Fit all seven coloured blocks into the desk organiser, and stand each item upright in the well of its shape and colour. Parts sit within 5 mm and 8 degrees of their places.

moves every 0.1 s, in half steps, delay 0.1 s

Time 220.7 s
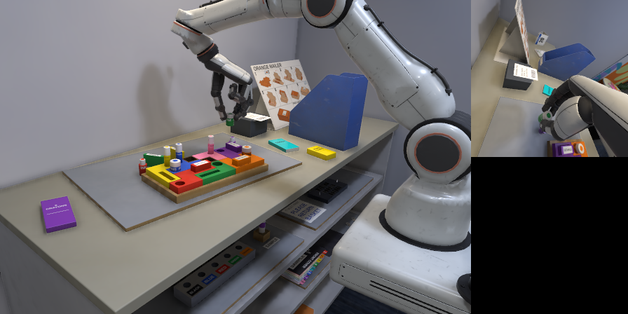C522 R496569526499600501594501535017t522545677i534583678m509583678r486560580l469559572e548492449

R494472445500464497500
R494490445500462500500
R494496445500464500500
R495498446498464499500
R495498446498464499500
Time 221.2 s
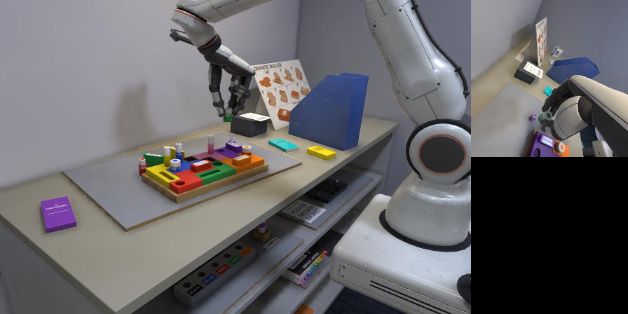C522 R494564511500600501576500565017t522545677i534583678m509583678r485561579l469560572e558478434

R495498446500464500500
R494498445499464502500
R494498445499464502500m499492496
R495496446500464500500
R495496444498462499500
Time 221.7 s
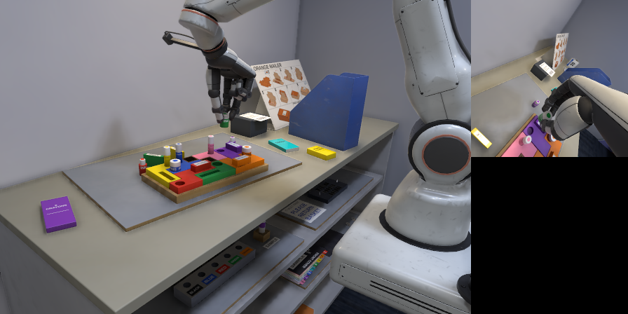C522 R492564496500600500549499587017t522545677i534583678m509583678r485561579l469560572e569471424

R494498445498462499500
R495498446499464502500
R495498446499464502500
R495498446500464500500
R495504446498464499500
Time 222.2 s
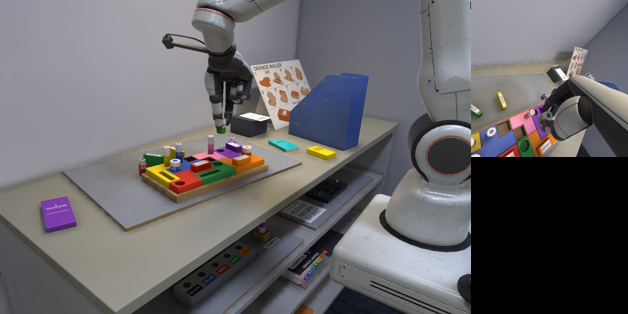C522 R491564482501600501516499599017t522545677i534583678m509582678r485561579l469560572e580467416

R495516446497464500500
R496536452499468502500
R497560463499474502500
R498566475499482502500
R500546487499492502500
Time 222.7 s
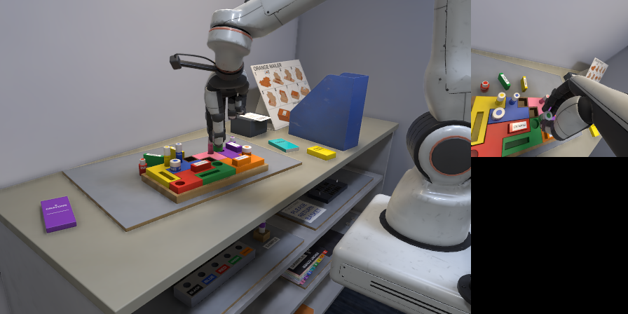C522 R489574469502600501486499599017t522545677i534583678m509582678r485561579l469560572e587465412

R501524496
R502508501
R503502503500500500500
hold
hold
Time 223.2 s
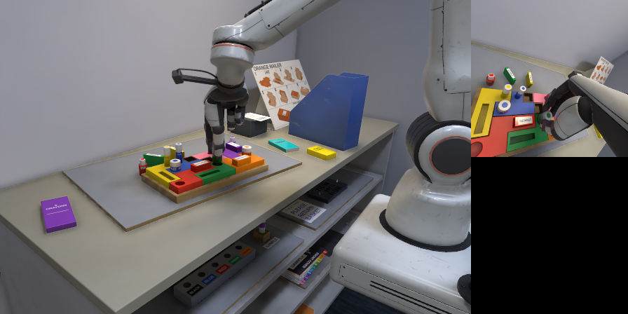C522 R489579468502600501484499599017t522545677i534583678m509582678r485561579l469560572e586466412

hold
R502502501499500502500
R504506501496500502500
R504508501
R502508501
R503510500
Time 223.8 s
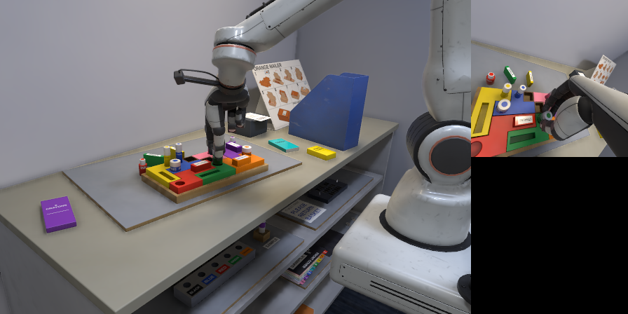C522 R489580468501600499484501599017t522545677i534583678m509582678r485561579l469560572e586466412

R503512500
R500510500
R500510500
R503510500
R503506500
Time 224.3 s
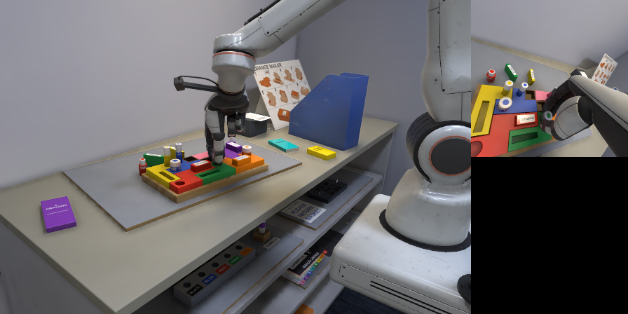C522 R489584468501600499484501599017t522545677i534583678m509582678r485561579l469560572e584466413

hold
hold
Rt500507498i499497499m500496498
Rt500501500i500499500m500499500
Rt500499500i500501500m500501500
Rt500499500i500502500m500502500
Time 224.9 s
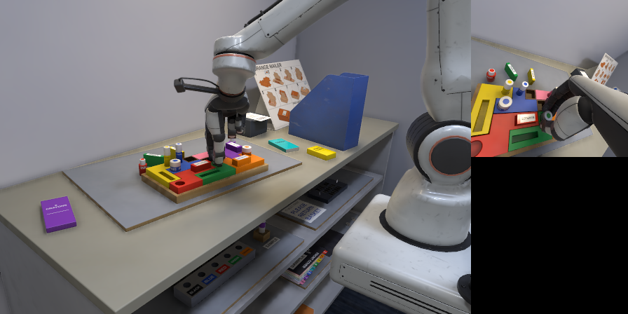C522 R489584468501600499484501599019t521543677i534583678m509583678r485561579l469560572e584466413

Rt500498500i500503500m500502500
Rt500498500i500503500m500503500
Rt500493500i500509500m500509500r500499502l500499502
Rt500489500i500513500m500514500r500497509l501497508
Rt500486499i500517500m500517500r500498506l501498505
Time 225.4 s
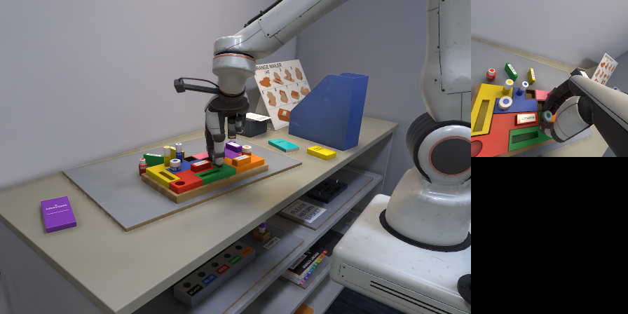C522 R489584468501600499484501599031t521538677i534591678m509590678r485560581l469559573e584466413

Rt500486499i500516500m500517500r501496506l502497505
Rt500492500r501497505l501498504
Rt500496500l501498504
hold
Rr499501502l500500502
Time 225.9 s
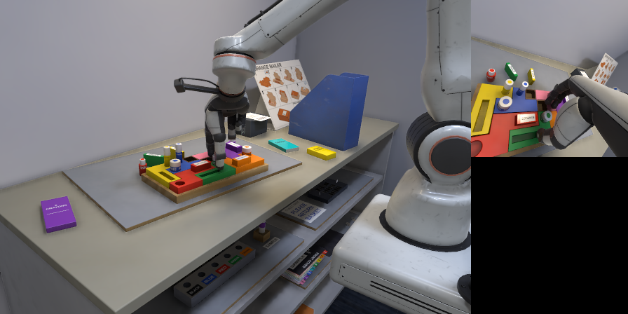C522 R489584468501600499484501599065t521523677i534609678m509610678r487555591l470554582e584466413

R502494501
R502484501r500501502l500501502
R500466500r500501502
R497440500500498500500
R490426502500492500500
R481434507500484500500
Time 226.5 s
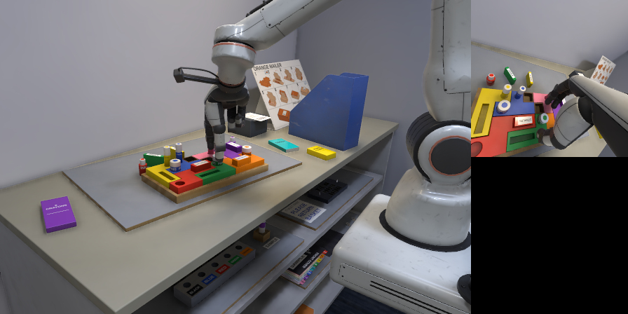C522 R489577468501600500483501599066t521523677i534609678m509610678r486557594l470555584e587465412

R471454510498474499500
R460478511500468500500
R454494514500466503500
R452500514499464502500
R453500513499464502500
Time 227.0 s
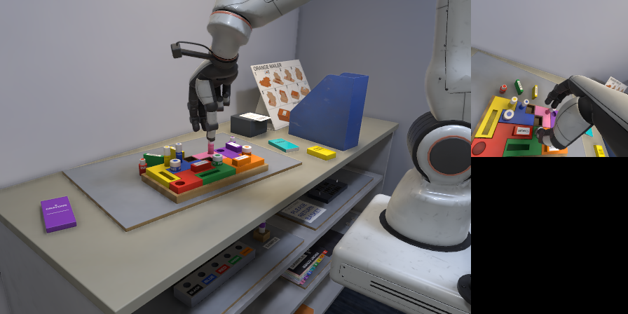C522 R480567471501600500460501592066t521523677i534609678m509610678r486557594l470555584e588465412

R453500513500464503500
R454498514499464504500
R454498514499464504500
R454500514500464503500
R452500514500464503500
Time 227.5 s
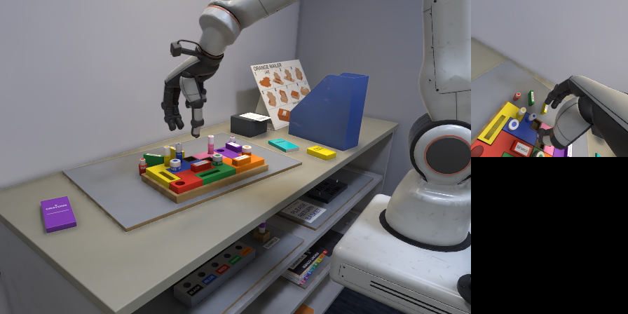C522 R467566474502600500432501573066t521523677i534609678m509610678r486557594l470555584e581466416

R453500515499464504500
R454500514499464504500
R454508514499464504500
R453528513499464504500
R458552512499468504500
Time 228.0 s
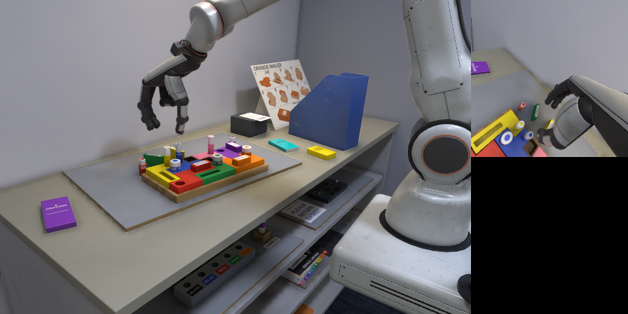C522 R453567478501600501411501545066t521523677i534609678m509610678r486557594l470555584e572470423

R468572510499476504500
R478570508499484504500
R490552502499492502500
R499524502
R503510500500500503500
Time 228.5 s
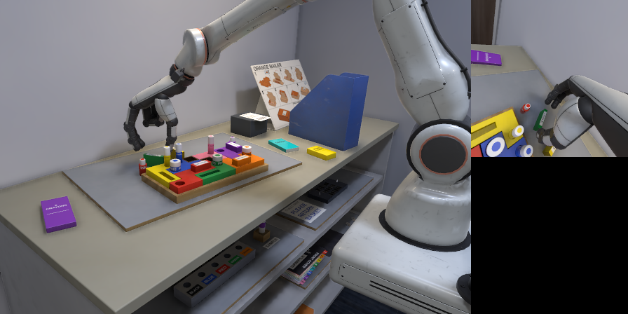C522 R445582480500600500403500526066t521523677i534609678m509610678r486557594l470555584e561476430

R503504500
hold
hold
hold
R500504500
R502510501
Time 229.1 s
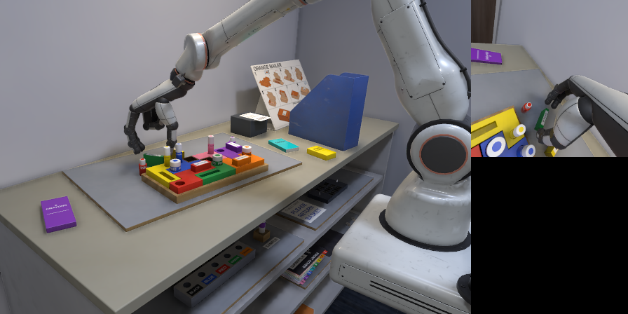C522 R445584480499600500403499526066t521523677i534609678m509610678r486557594l470555584e560476431

R502516501
R502520501
R503518500
R501512498
R502504501
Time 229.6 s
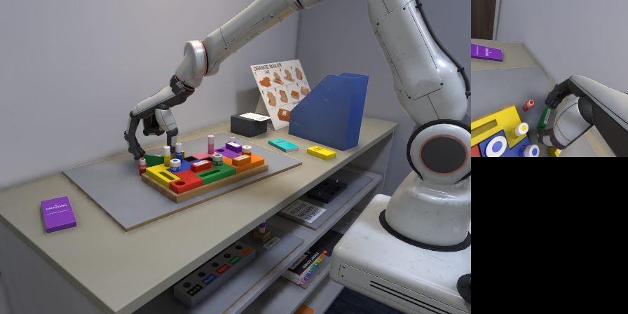C522 R445589480499600500403499526066t521523677i534609678m509610678r486557594l470555584e559477432

hold
R503498500
hold
hold
hold
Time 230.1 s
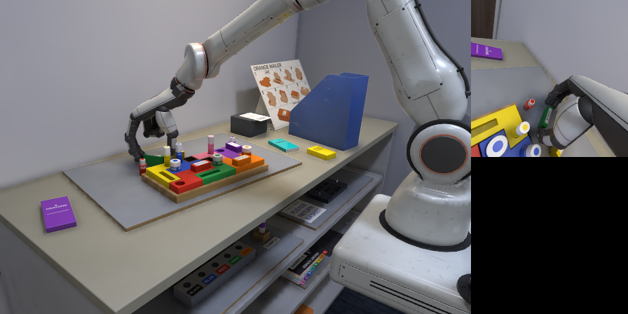C522 R445589480499600500403499526066t521523677i534609678m509610678r486557594l470555584e558478432

Rt500505500i500495500m500495500
hold
Rt500505500i500495500m500495500
Rt500504500i500495500m500495500
Rt500504500i500495500m500495500
Rt500499500i500494500m500495500
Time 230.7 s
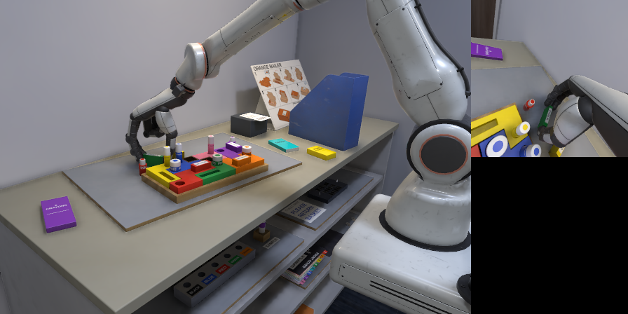C522 R445589480499600500403499526053t521528677i534602678m509603678r486557594l470555584e558478432

Rt500502500i500499500m500499500
Rt501508499i499498499m500498499r500500497l501500498
Rt501514498i499497499m500497499r500500496l501501496
Rt501514498i499495499m500495498r500500496
Rt500513498i499493499m500492498r500500496l501501496
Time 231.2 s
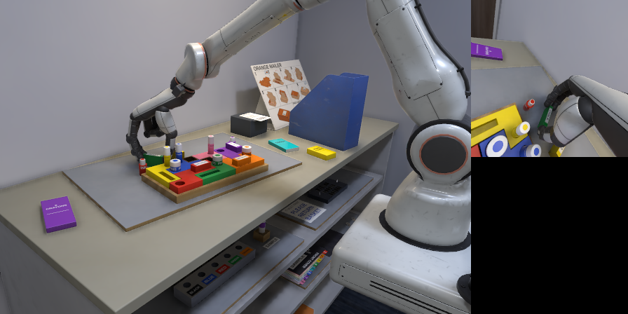C522 R445589480499600500403499526050t522530677i534600678m508603678r486557591l470556581e558478432

Rr500500496l501501497
Rr500501496l501501497
Ri500497500r500501496l500501497
hold
R502494501r500501496l500501497
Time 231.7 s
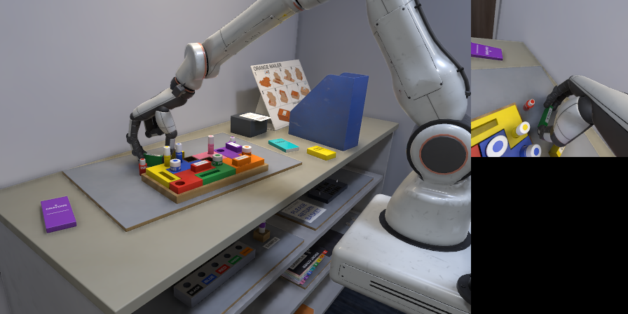C522 R445589480499600500403499526048t522531677i534597678m508603678r486558585l470558576e558478432

R502488501
R504468498500498500500i499498499m500491498r499501497l500501497
R508442494500494500500t501513498i499494499r499502498
R517418489500488500500t501510498i498493498m501494499r499502498
R530402483500480500500
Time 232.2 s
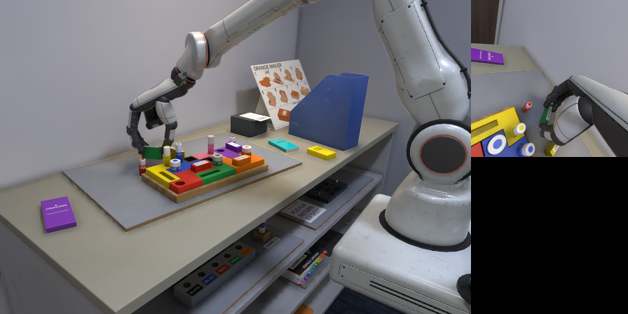C522 R446581479499600501403499523040t521536676i535597678m508598677r486559581l469559573e561476431

R541406477498474499500t501510498m501494499r500502499
R546420470498468499500
R550444469498464499500
R551472467498464499500
R552488466498464499500
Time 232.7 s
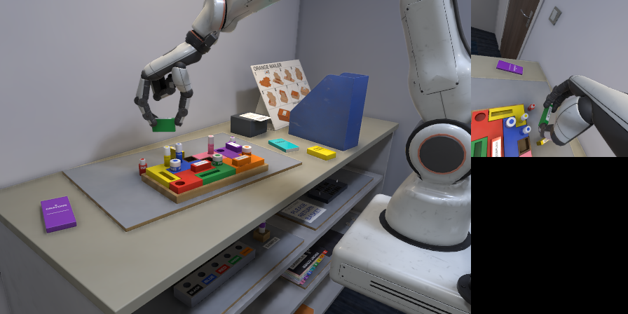C522 R457561472498600502400498496040t521535676i534596678m508597677r486561580l469559572e573470425

R552496466497464497500
R551500467497464497500
R551502467497466497500
R552502466498466499500
R551502464498464499500
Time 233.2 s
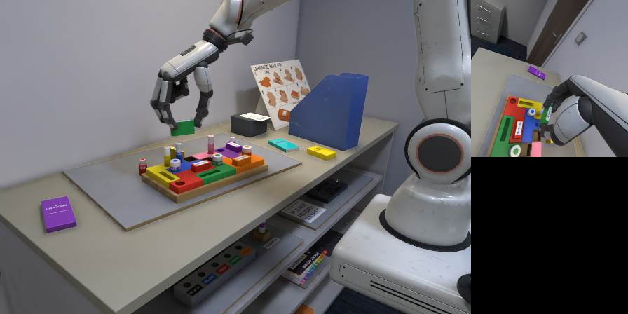C522 R470560464498600502407499464040t521535676i534596678m508596677r486561580l469559572e580468422

R552518466498464499500
R550542469497464497500
R547566469497466497500
R540578474497472497500
R531568479498480499500
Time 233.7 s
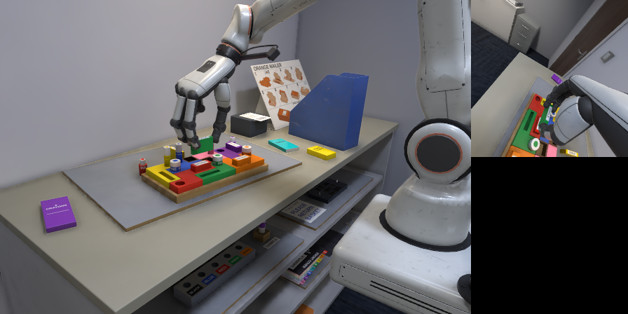C522 R483571455498600501423499436040t521535676i534596678m508596677r486561580l469559572e582467421

R517542489498488499500
R509520495
hold
R503502500
hold
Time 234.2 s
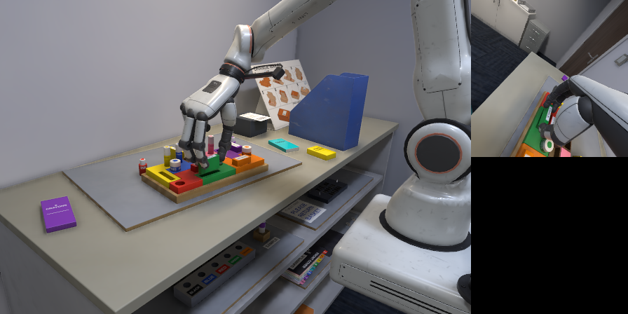C522 R486579453498600500428499430040t521535676i534596678m508596677r486561580l469559572e579468424

hold
hold
R503500500499502502500
R506504502497506503500
R506506505498508506500
R505506504
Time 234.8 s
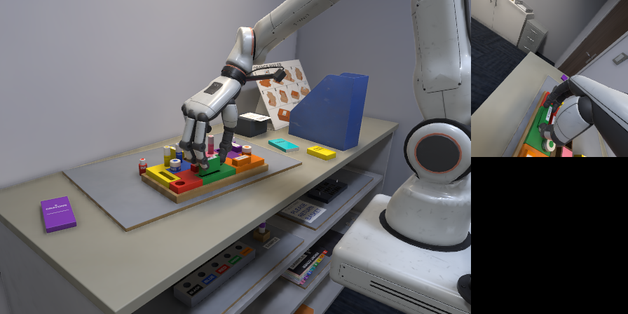C522 R487580453497600499426497433040t521535676i534596678m508596677r486561580l469559572e580468424

R503504500
R501502498500500500500
R500500500
R502502501
R502504501
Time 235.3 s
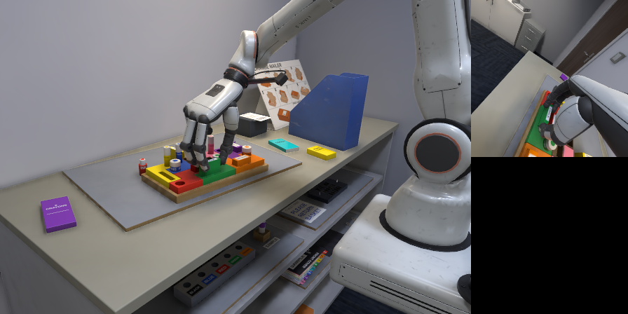C522 R487581454496600499425496434040t521535676i534596678m508596677r486561580l469559572e580468424

R503506500
R501508498
R501510498
R503508500
hold
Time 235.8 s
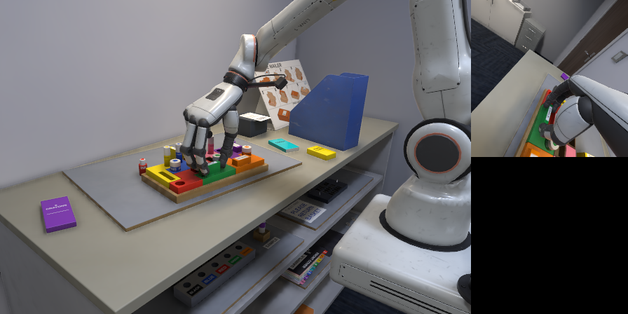C522 R487584453496600499425496434040t521535676i534596678m508596677r486561580l469559572e579468425

hold
R500498500
hold
Rt501508498i499496499m501497499r500499500l500500501
Rt500498500i499505500m501506500r500500504l501497503
Rt500486501i500515501m501513501r500495508l501499506
Rt500482501i500515501m501518501r500498507l501498507
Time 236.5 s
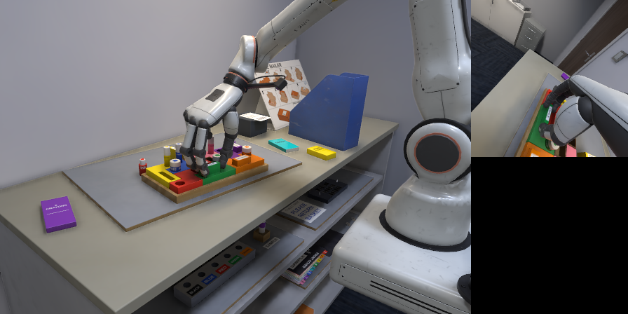C522 R487584454496600499425496434041t521535676i535598678m508598677r486561581l469558573e579468425

Ri499517500m501517500l500499505
Rt500492499i498512499m501513499r500500503l500499502
Rt500497500i497509499m501508500r500500503l500500502
Rt500499500r500500503l501500502
R501494498i497503500r500500503l501500502
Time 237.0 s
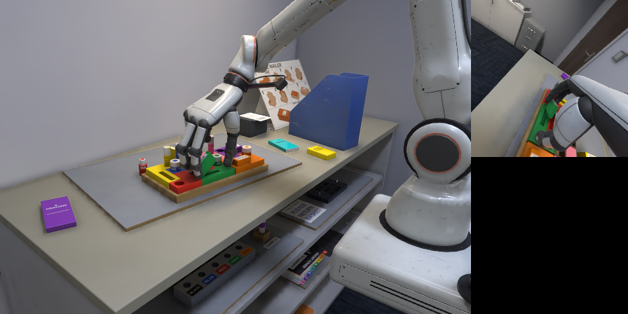C522 R487584454496600499425496434080t521517676i535619678m508619677r486558590l469556581e579468425

R501486498i497501500m502501500r500500503l500500502
R501482498i497499500m502500500r500499502l500500502
R502480501m503498500l500499502
R502484501i498497500m503497500
R502490501i498497500m503497500
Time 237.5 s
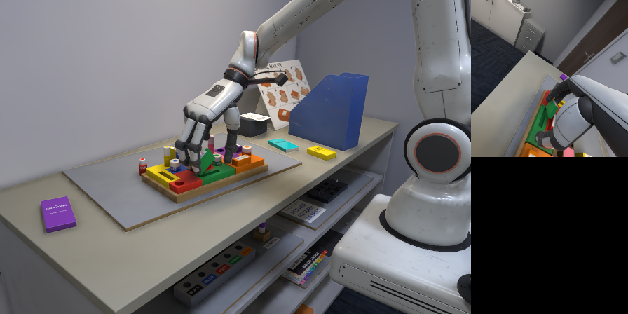C522 R487581453496600499425496434082t521517677i534620678m508620678r486557593l469556584e580468424

Ri497496500m503497500
Ri497497500m503497500
Ri497497500m503497500
R501496498t500503500i498496500m502497500
R500488500t500508500i499492500m501492500
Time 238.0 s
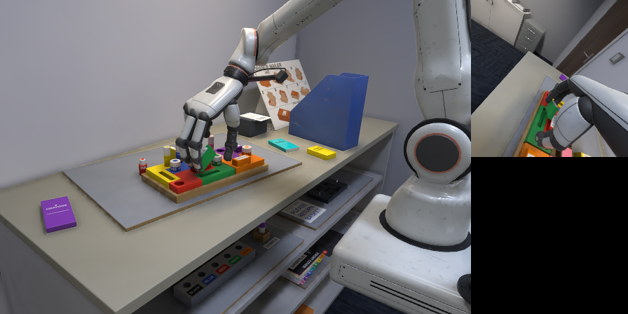C522 R487580454496600499425496434078t521517677i534616678m508616678r486557593l469555585e581468424

R496474507t500511500i499488500m501488500
R486456522500498500500t500511500i499488500m501488500
R475444539t500510500i499487500m501488500
R461454559500496497500t500510500i499487500m501488500
R452474572501494496500t500510500i499487500m501487500
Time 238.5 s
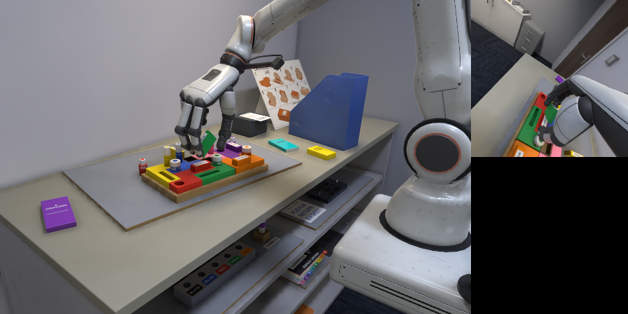C522 R483571458496600499426496433050t521530677i535601678m508602678r486557593l469555585e580468425

R446492580503494497500t500510500i499493500m501494500
R445498582501494498500t500499499i499498499
R446500580501494498500t500503498i499497498m500497498r500500499l501500499
R447506578503494500500t501508497i498494498m500495497r500500496l501501496
R456524565503494500500t501512498i498493499m500494498
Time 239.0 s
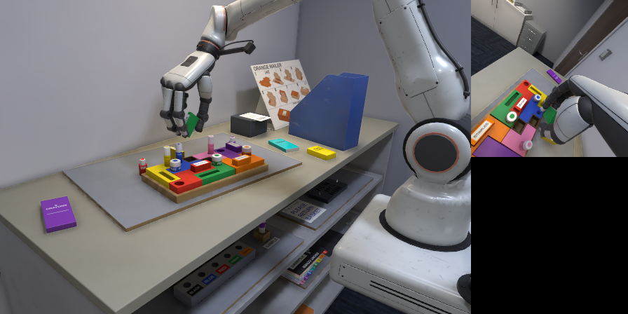C522 R469568479499600499430499428035t521537676i535592678m508593678r486557593l470555585e563478441

R466546550r500500496l501501496
R480564530502498501500r500500496l501501496
R491568514t500506499i499494498m501494498r500500496
R500552503t500505499i499495499r500501496l500501497
R501528498i499495499m501496499r500501496l500501497
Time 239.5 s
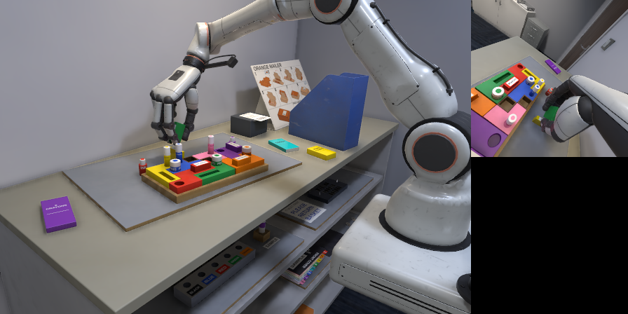C522 R461581491501600499433500426019t522547675i534586677m508588677r486557587l470557578e553491452

R501510498t500504499m500496499r499501496l500501497
Rr499501496l500501497
R503504500t500503500l500501497
Rt500502500i499498500m501498500r500502498
Rt500501500l500501499
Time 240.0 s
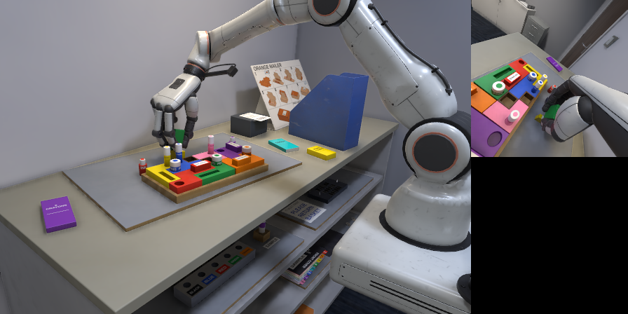C522 R461585491500600500433500426014t522548674i534583677m508585676r486558581l469559573e552491452

Rt500500501m501499501r500502499
Rt500499501i499499501m501500501r499501501l501500501
Rt500498501r500500503l501499503
Rm501500501r500499504l501498504
R501500498i500505500m501504501r500499505l501498505
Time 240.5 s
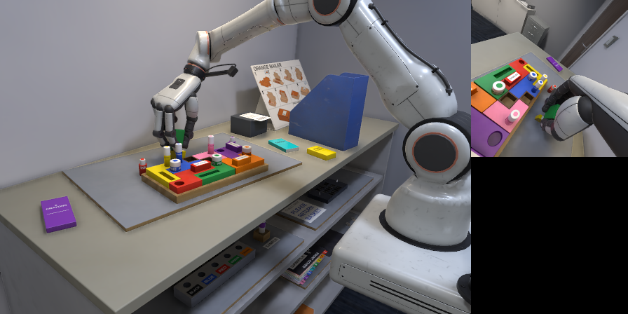C522 R461585491500600500432500426015t522547676i534582678m508584677r486560581l469559574e552491452

R501498498r500499505l501498504
R501496498r500499504l500499504
R503494500t500498500i499504500m501502500r500500503
R503490500m501501500r500500503l500500502
Rr500500503l500500502
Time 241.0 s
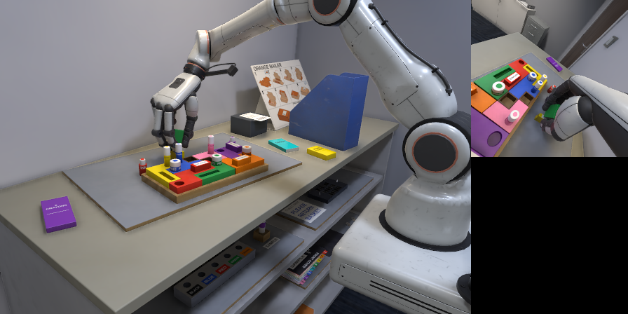C522 R461584491500600500433500426021t522546676i535587678m508589678r486558588l469557580e552491452

R501496498m501499500r500500503l500500502
Ri498501500m501498500r500500503l501500502
R503494500t500495500i498506500m501503500r500499502l501500502
R503480500t500489501i498513501m501510500r500499502
R502468501t500485501i498517500m501515499l500499501
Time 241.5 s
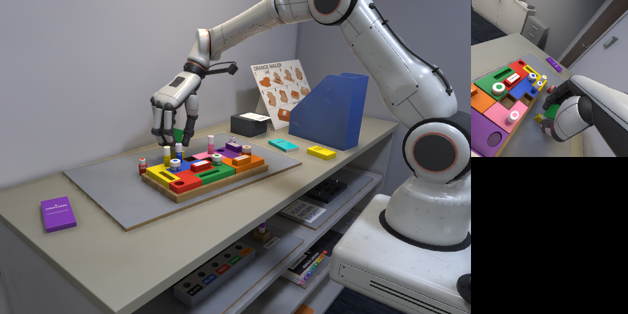C522 R461583491500600500433500426027t521543676i534591678m509592678r486558593l470556583e553491452

R502470510t500483500i497521499m502518498
R503480521t500482500i496524498m502521498
R505490538t500482500i495527497m503524498
R507496550t500482500i494527497m503525498
R508498562t500482500i494526496m504524498
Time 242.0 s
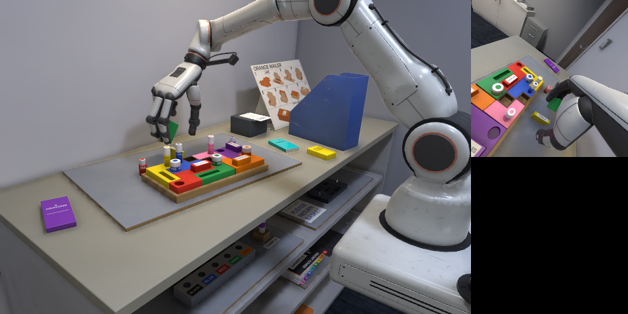C522 R461577496500600500433500426086t521518677i534624677m508624676r486557594l469555584e553492454

R508500572t500482500i494523496m504522498
R508506577t500483500i493523495m505520498
R508514575t500486499i493519494m505517498
R507518566t500490498i493508497m506509500
R506518552i493500499m506500502
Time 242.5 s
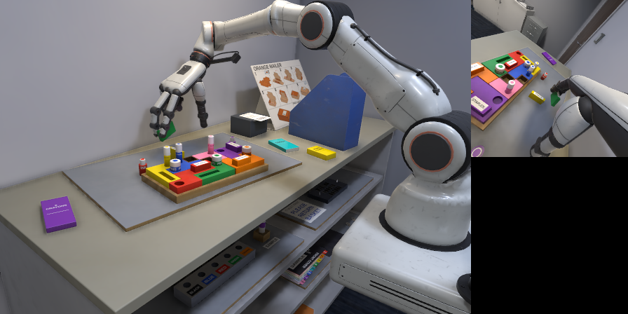C522 R463579515500600500433500426136t521489677i534663671m507663673r486557594l469555584e550506466

R505514538i493496501m506495503
R502508525i494496501m506491504
R503502513i494495502m507489503
Ri494493503m507488503
Ri494492503m507489502
